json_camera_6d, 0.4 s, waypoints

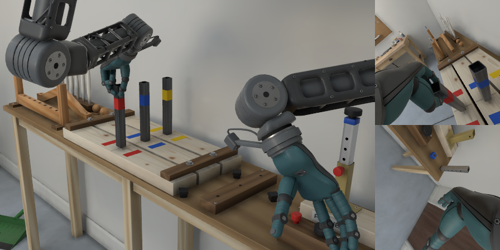R 180 169 642, -11 85 -52, 88 33 35, 96, tips 15 -12 123, 21 106 124, 4 106 125, -13 107 122. L -212 -97 1321, -1 95 32, 75 21 -62, 9, tips 15 -36 122, 24 -68 125, 5 -51 118, -10 -41 63. Base. Camera 565, 1 -94 -33
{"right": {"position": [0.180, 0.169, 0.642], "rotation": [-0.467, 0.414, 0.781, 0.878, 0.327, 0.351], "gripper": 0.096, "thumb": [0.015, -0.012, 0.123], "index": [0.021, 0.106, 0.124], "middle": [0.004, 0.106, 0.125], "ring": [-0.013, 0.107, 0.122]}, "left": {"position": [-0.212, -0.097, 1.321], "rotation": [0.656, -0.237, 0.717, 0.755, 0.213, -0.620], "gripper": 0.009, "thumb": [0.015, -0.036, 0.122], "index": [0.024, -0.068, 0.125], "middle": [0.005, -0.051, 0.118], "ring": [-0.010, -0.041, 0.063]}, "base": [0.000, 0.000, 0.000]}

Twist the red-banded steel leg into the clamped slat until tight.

{"right": {"position": [0.179, 0.169, 0.643], "rotation": [-0.467, 0.414, 0.782, 0.878, 0.327, 0.351], "gripper": 0.096, "thumb": [0.015, -0.012, 0.123], "index": [0.021, 0.106, 0.124], "middle": [0.004, 0.106, 0.125], "ring": [-0.013, 0.107, 0.122]}, "left": {"position": [-0.217, -0.099, 1.329], "rotation": [0.997, -0.014, 0.069, 0.070, 0.314, -0.947], "gripper": 0.000, "thumb": [0.022, -0.075, 0.098], "index": [0.019, -0.035, 0.111], "middle": [0.006, -0.049, 0.120], "ring": [-0.010, -0.041, 0.058]}, "base": [0.000, 0.000, 0.000]}
